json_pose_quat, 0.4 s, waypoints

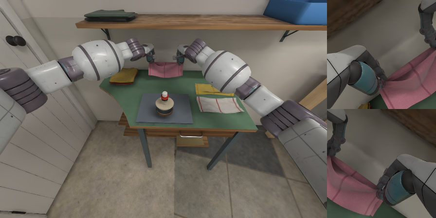R 1046 -81 884, 46 7 -89, 88 13 46, 0, tips 23 50 152, 30 69 154, 6 72 153. L 1054 114 886, 46 -7 -88, -87 15 -47, 0, tips 21 -55 151, 30 -66 154, 6 -68 153. Base. Head 2 46. Camera 256 3 1240, 69 2 -72, 3 -100 0
{"right": {"position": [1.046, -0.081, 0.884], "rotation": [0.155, 0.635, 0.735, 0.181], "gripper": 0.000, "thumb": [0.023, 0.050, 0.152], "index": [0.030, 0.069, 0.154], "middle": [0.006, 0.072, 0.153]}, "left": {"position": [1.054, 0.114, 0.886], "rotation": [0.158, -0.627, 0.741, -0.181], "gripper": 0.000, "thumb": [0.021, -0.055, 0.151], "index": [0.030, -0.066, 0.154], "middle": [0.006, -0.068, 0.153]}, "base": [0.000, 0.000, 0.000], "head": [0.035, 0.802]}

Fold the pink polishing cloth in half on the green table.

{"right": {"thumb": [0.024, 0.068, 0.144], "index": [0.029, 0.056, 0.149], "middle": [0.006, 0.067, 0.151]}, "left": {"thumb": [0.024, -0.069, 0.145], "index": [0.029, -0.054, 0.149], "middle": [0.006, -0.063, 0.151]}}
